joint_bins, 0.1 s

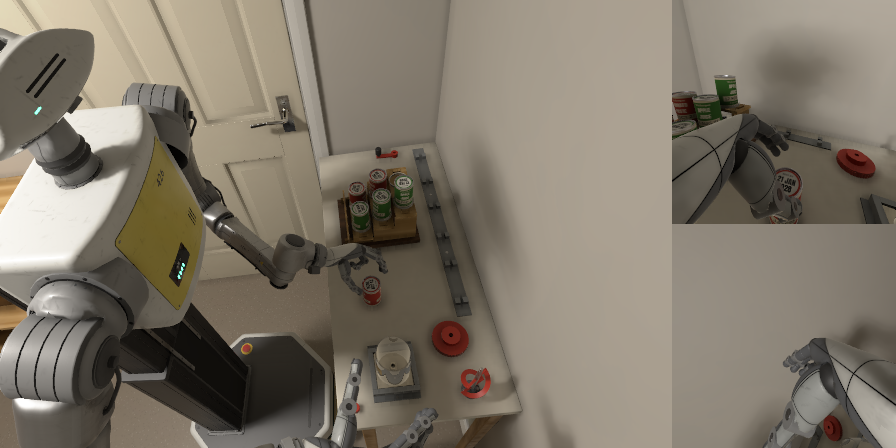R joints -13 35 20 136 -119 49 -83, 476 -257 1266, 54 84 1, 78 -49 -39, 104, tips 9 -10 133, 25 112 135, 7 113 135, -11 113 131. L joints -16 18 -43 107 -52 -50 117, 451 127 907, 51 -39 -77, -74 -66 -16, 69, tips 12 -8 134, 26 -93 136, 7 -94 135, -11 -44 71. Torso joints 924. Base. Camera 464 -420 1894, -8 60 -80, 99 0 -11

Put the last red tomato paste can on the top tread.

128 128 128 128 128 128 128 255 128 128 128 128 128 128 128 128 128 128 128 128 128 127 129 125 125 131 132 170 128 127 128 128 128 128 128 128 128 128 128 128 128 128 128 128
